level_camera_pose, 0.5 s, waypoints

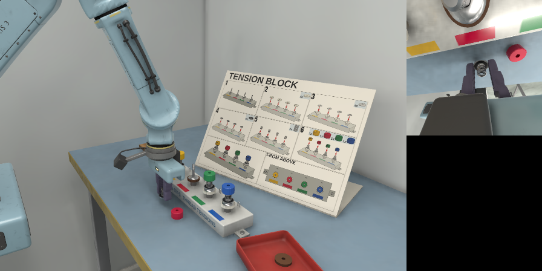R -96 393 712, -1 100 0, 54 1 -84, 23. Camera 427, 0 34 94, 100 0 0
R476598428499600500554501416023

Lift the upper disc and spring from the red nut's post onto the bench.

R476603428499600500554501416033
